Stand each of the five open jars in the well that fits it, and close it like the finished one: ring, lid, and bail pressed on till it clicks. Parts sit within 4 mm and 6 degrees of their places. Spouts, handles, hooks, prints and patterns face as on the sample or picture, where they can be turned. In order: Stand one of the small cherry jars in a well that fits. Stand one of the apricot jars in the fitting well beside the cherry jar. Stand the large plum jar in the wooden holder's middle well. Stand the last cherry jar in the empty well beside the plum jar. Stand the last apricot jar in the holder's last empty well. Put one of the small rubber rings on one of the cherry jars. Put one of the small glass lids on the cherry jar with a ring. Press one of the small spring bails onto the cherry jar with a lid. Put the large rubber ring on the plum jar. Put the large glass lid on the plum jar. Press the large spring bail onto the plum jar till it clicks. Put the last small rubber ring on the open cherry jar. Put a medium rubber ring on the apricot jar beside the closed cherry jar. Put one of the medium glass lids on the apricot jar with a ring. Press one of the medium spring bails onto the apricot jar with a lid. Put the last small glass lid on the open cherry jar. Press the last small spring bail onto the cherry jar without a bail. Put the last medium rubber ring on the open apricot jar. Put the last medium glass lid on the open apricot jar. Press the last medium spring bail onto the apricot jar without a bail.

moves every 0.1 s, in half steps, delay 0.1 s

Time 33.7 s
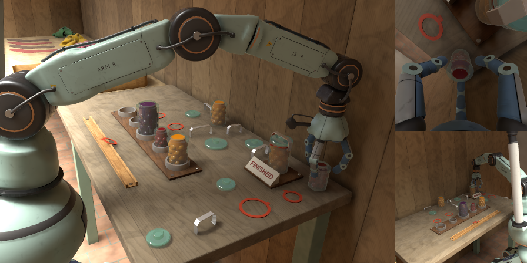C525 R581613429500600500566500575058t500463647i532519647m468518647e497528417

R500514500500500500500t500512497i485491495m515492495
Rt500500501i500499500m501500500
Rt500497501i504502501m497502501
Rt500495501i507504502m494503502
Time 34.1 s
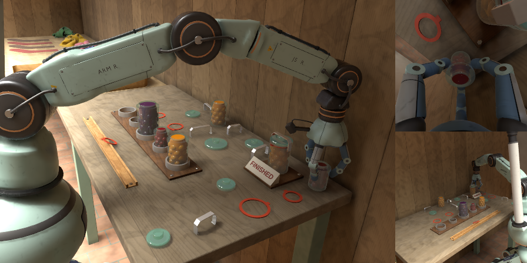C525 R581615429500600500566500575048t500467647i527516646m472516646e498530417

Rm497502501
Rt500505500i496498500m503498500
R500502500t500505500i496497500
Rt500505500i495497500m504497500
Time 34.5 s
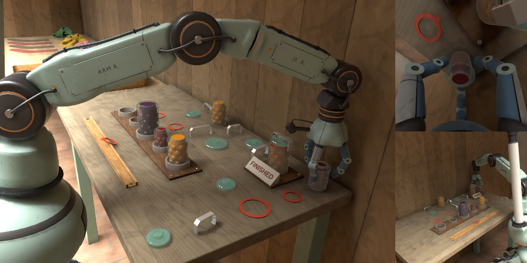C525 R581615429500600500566500575050t500467647i529517647m471517647e498530417

Rt500505500i496497500m504498500
Rt500501500i496498500m504498500
Ri495497500m501500500
R500502500t500507498i493496497m507495497
Rt500518493i481489490m520488490
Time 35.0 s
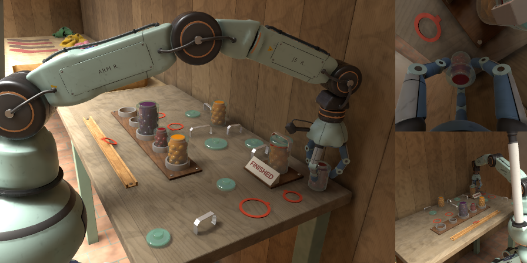C525 R581616429500600500566500575043t500470647i524514647m474515647e498530417

Rt500527488i471483482m531482482
R500498500t500528487i469481480m532481480
R500484500t500527487
R500464500
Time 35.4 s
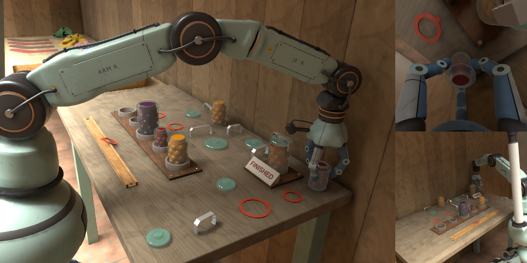C525 R581616429499600500566500575039t500473646i523514646m476515646e498530417

R496436501
R491414504
R484402512
R474402519
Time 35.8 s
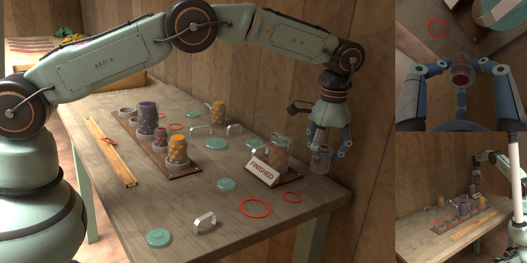C525 R580601429500600500567500575039t500473646i523514646m476515646e495524417

R460406527
R450418533
R437432543
R427448550
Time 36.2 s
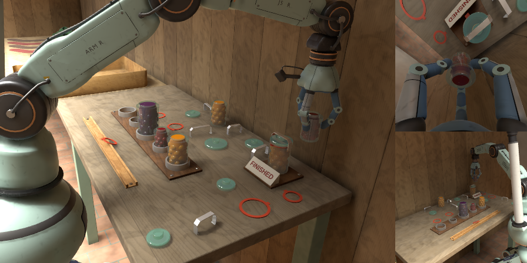C525 R570582436500600500566500575039t500473646i523514646m476515646e487509419

R419464556
R415478559
R415490559
R415496559
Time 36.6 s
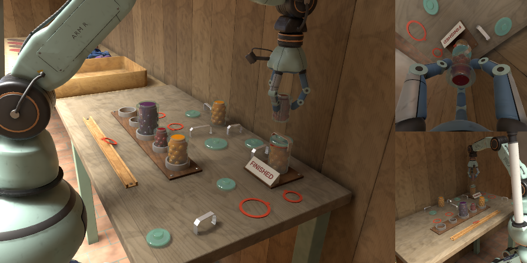C525 R553575448500600500566500575039t500473646i523514646m476515646e473495423

R415498559
R415498559
R415498559
R415498559
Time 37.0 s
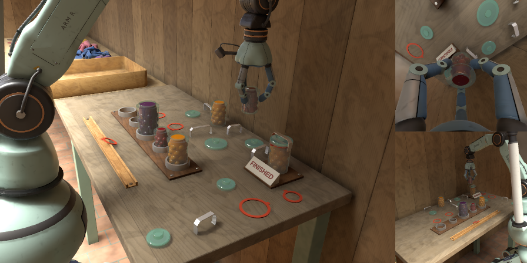C525 R534575461500600500566500575039t500473646i523514646m476515646e460486426

R415498559
R415500559
R415498559
R415498559
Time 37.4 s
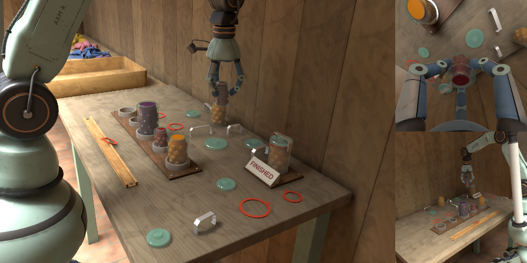C525 R515575474500600500566500575039t500473646i523514646m476515646e450480428

R416498561
R416498561
R415500559
R413498561
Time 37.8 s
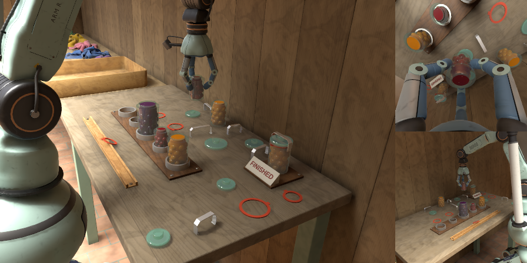C525 R497575488500600500566500575039t500473646i523514646m476515646e443478429

R415498559
R415500559
R415500559i470480480m531480481
R415502559
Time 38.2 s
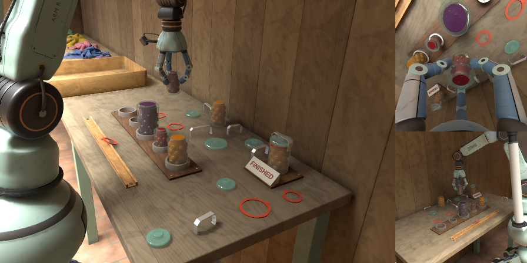C525 R478575501500600500566500575039t500473646i523514646m476515646e438477432

R415508559
R416518561
R421532557
R425546554
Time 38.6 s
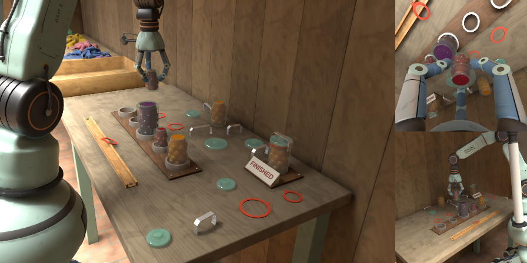C525 R459578514500600499566500575039t500472646i523514646m476514646e435478438

R440564543
R449580536
R467588522
R481590514
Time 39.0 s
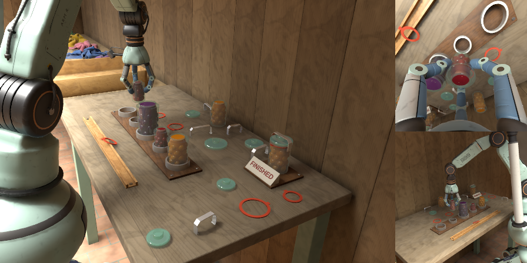C525 R447593523500600499566501575039t500472646i523514646m476514646e434483449

R492570506
R498546501
R502522499502500499500
hold
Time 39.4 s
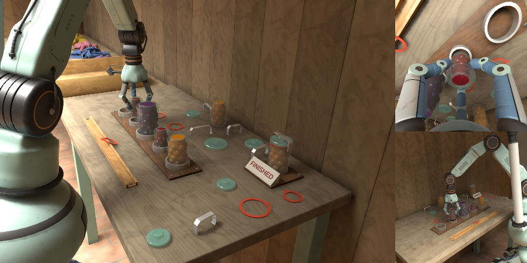C525 R445607524500600499566501575039t500472646i523514646m476514646e435489457

hold
Rm530479481
hold
R499502498
R500508497501498502500
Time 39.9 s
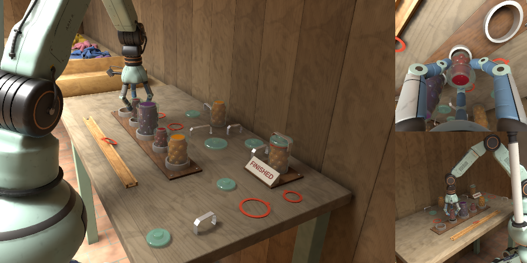C525 R445607524500600500566500575039t500472646i523514646m476514646e435489457

R500512497
R500514500
R500516500
R500516500
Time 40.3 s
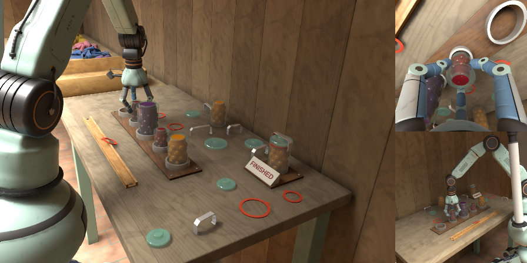C525 R445610524499600501566500575039t500472646i523513646m476514646e435490458

R500514500
R500512500
R500510500
R500506500
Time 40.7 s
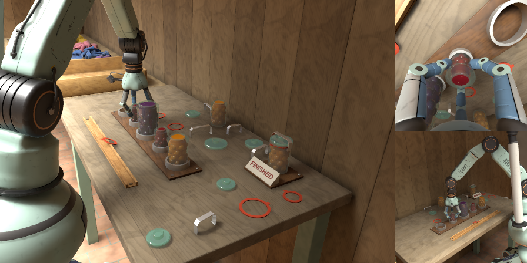C525 R445613524500600501566500575039t500472646i523513646m476514646e436491460

R500502500
hold
R500502500
hold
Rt500520491i477484487m523484487
Rt500507498i492494497m509494497
Rt500499500i501500500m499500500
R500500500t500497500i502502500m497502500
R500496500t500496500i504502500m496502500
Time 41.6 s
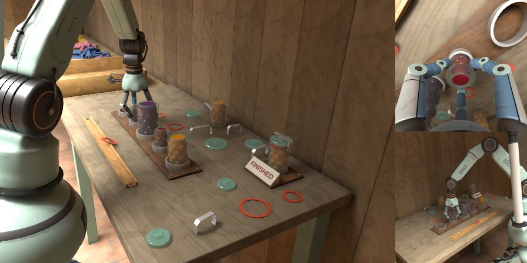C525 R445614524500600500566500575043t500470647i525514646m474515646e436492460

R500486500t500491500i509505500m492504500
R500472500t500493500m494503500
R500456500i505503500
R500442500499500498500t500499500
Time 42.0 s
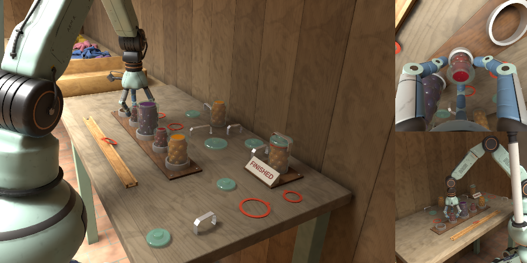C525 R445609524500600501566500575059t500462647i532519646m468518646e435489457

R499444498
R500456500
R500476500
R500492500
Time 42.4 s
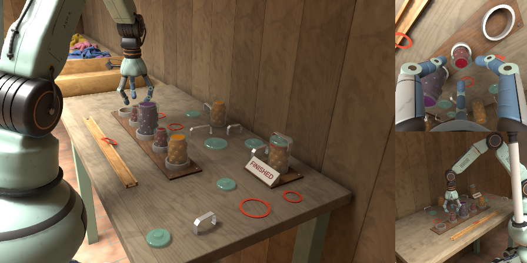C525 R445599524500600500566500575060t500462646i533519646m467519646e434486453

hold
hold
B500502500
B500507500
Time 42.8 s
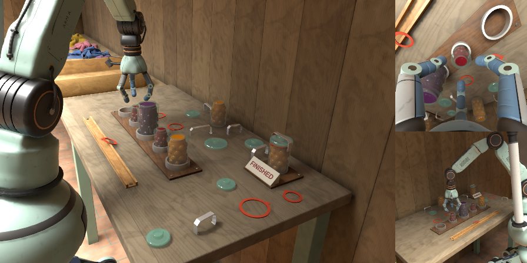C525 R445598524500600500566500575060t500462646i533519646m467519646e434486453

B500514500
B500521499
B500527499
B501531499
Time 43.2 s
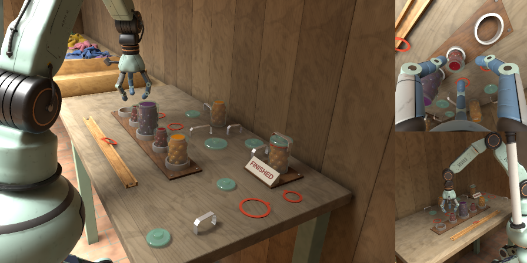C525 R442598529500600500566500575060t500462646i533519646m467519646e431486458

B501533499
B500533499
B500531499
B500527499
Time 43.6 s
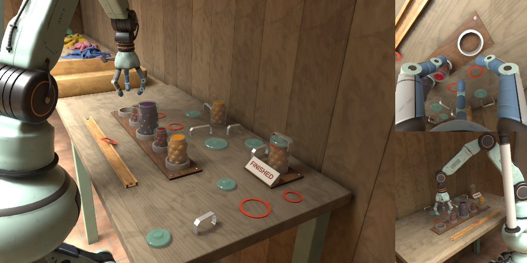C525 R435598543500600500566500575060t500462646i533519646m467519646e423486473

B500522500
B501515500
B501508500
hold
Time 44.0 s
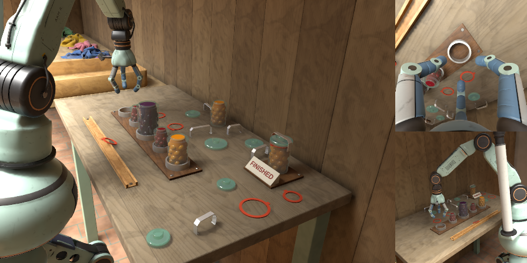C525 R431599550500600500566500575060t500462646i533519646m467519646e420486478

hold
hold
hold
hold
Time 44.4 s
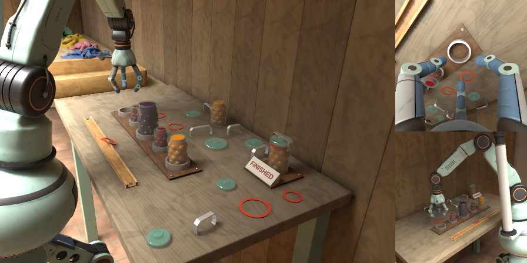C525 R432598549500600500566500575060t500462646i533519646m467519646e420486479

R516498498t500499500i501501500m499501500
R537498492500502500500t500498500i502501500m498501500
R560496487
R581494484500504500500t500498500i502501500m498501500
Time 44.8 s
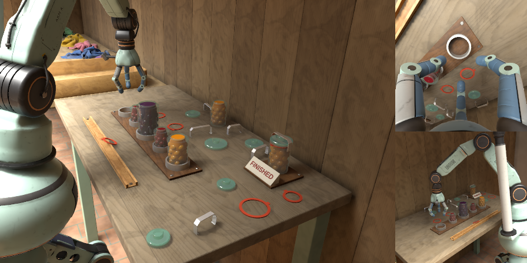C525 R437598549500600500567500574063t500461646i534520646m466519646e421486478

R594494482500506500500
R598494481t500498500i502501500m498501500
R603494480499504498500
R600494480499506498500t500498500i502501500m498501500
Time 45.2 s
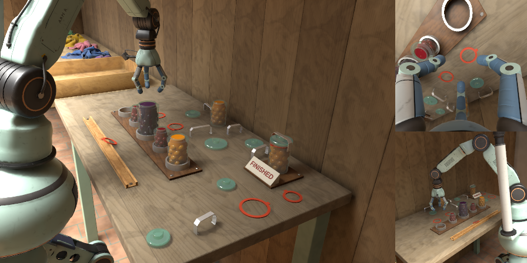C525 R457597545500600500569500572066t500459646i536521646m464520646e428487477

R602492479500506500500t500498500
R603492480500506500500t500498500i502501500m498501500
R603494480500506497500
R601494481500506497500t500498500i502501500m498501500
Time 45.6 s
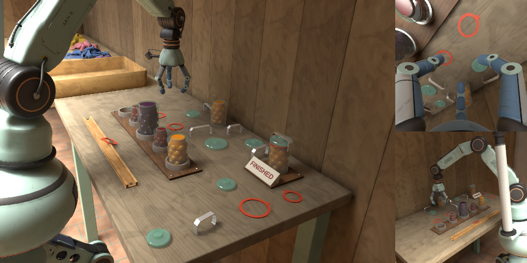C525 R482595539500600500573500569071t500457646i537522646m462521646e438492476

R598494481499506498500
R600494480499506498500t500498500i502501500m498501500
R603494480500506500500
R600496480500506500500t500498500i502501500m498501500
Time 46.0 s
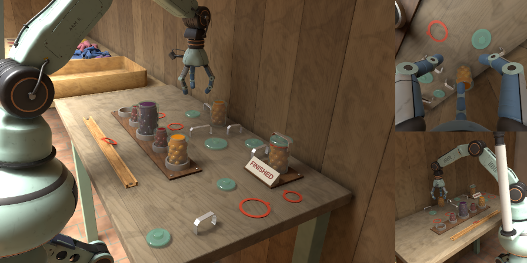C525 R501594536500600500575500566074t500455646i539523646m461522646e445497476

R594504482
R584514485500504497500
R550528490
R518534497
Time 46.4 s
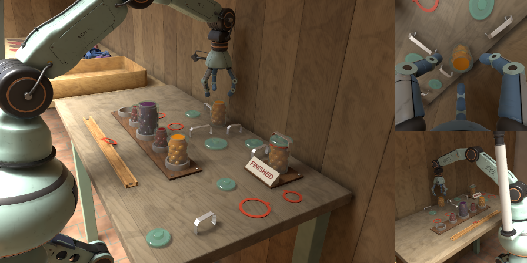C525 R521597532500600500577500563077t500454646i540523646m460523646e457509477

R500520500
R498508501
hold
hold
R498510501
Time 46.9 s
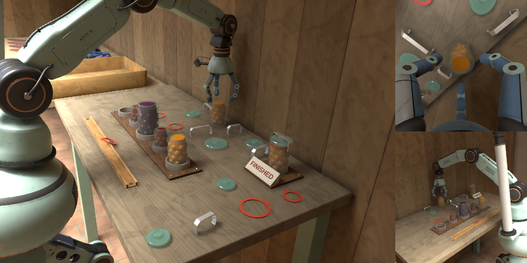C525 R521600532500600500577500563077t500453646i540523646m460523646e458510478

R500522500
R500536500501502502500
R500544500t500505500i496497500m504498500
R500544500500500500500
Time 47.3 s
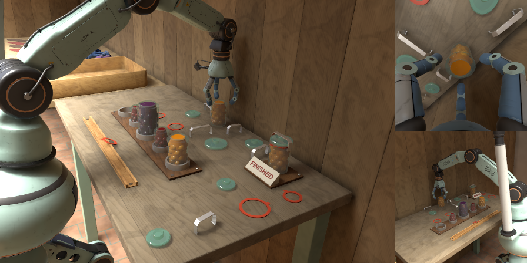C525 R521604532500600500578500563077t500453646i540523646m460523646e459512478

R500538500t500505500i496498500m504498500
R500528500t500506499i492496499m508495499
R500518500t500501500i499500500m502499500
Rm500500501
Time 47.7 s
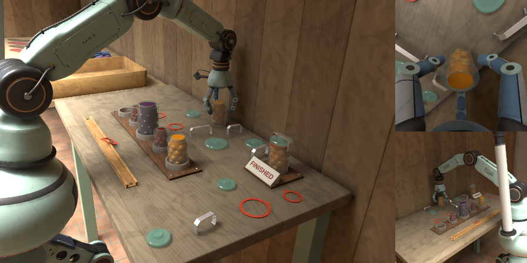C525 R521612532500600500578500563066t500459646i535520646m464520646e460515480

Ri502501501
hold
R500500500
Rt500505500i496497500m505498500
hold
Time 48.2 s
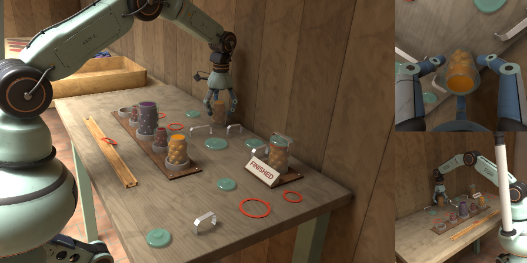C525 R521613532500600500578500563066t500459646i535520647m465520647e460515480

R500502500i495497500m505497500
Rt500505500i495498500m505497500
Rt500499500i495498500m501499500
Rt500501500i499499500m501499500
Rt500510497i487492495m514491495
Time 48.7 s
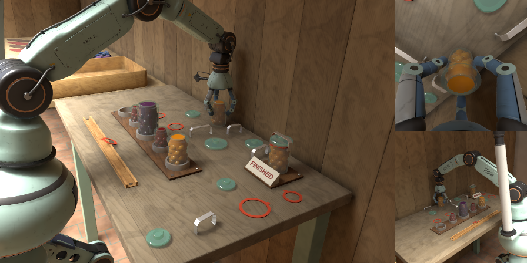C525 R521613532500600500578500563056t500464647i530517647m469518647e460515480

Rt500522493i475485488m527484488
Rt500528488i467481481m534480481
R500498500t500527489
R497484500
R488470501
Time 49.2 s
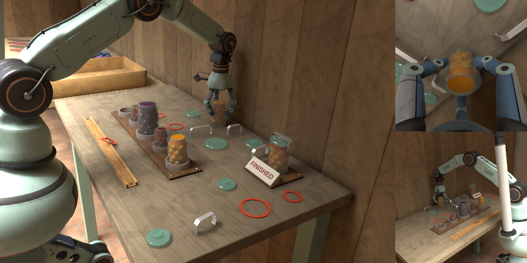C525 R521613532500600500578500563051t500466646i529516646m472517646e460515480

R459460509
R430460513
R409466516
R400476517
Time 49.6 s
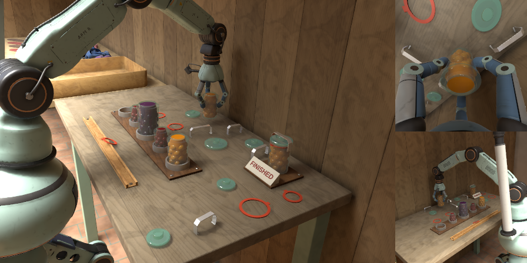C525 R510606534500600500578500563051t500466646i529516646m471517646e455508479

R399482519
R397486520
R396488518
R398488517
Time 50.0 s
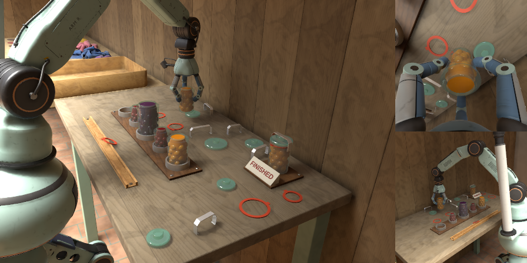C525 R488603538500600500578500563051t500466646i529516646m471517646e443497478

R394488519
R394488519
R396490518
R396492518
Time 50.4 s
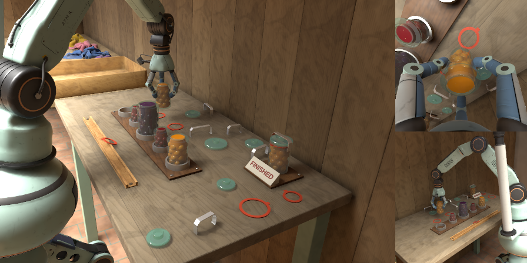C525 R465600542500600500578500563051t500466646i529516646m472517646e433490477

R396492518
R397494520
R402502519
R408510517
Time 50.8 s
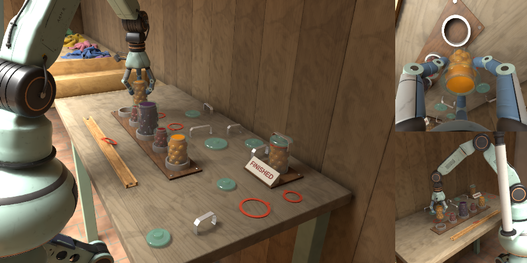C525 R440600547500600500578500563051t500466646i529516646m471517646e423486478

R440520510
R474526505i468481483m532479482
R494518502
hold
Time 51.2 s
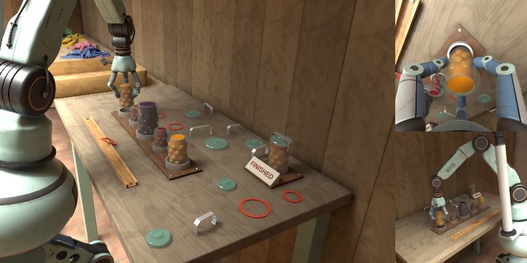C525 R431604549500600500578500563051t500466646i529516646m471517646e420487481

R500498500
hold
hold
R500502497
R502508496500498500500
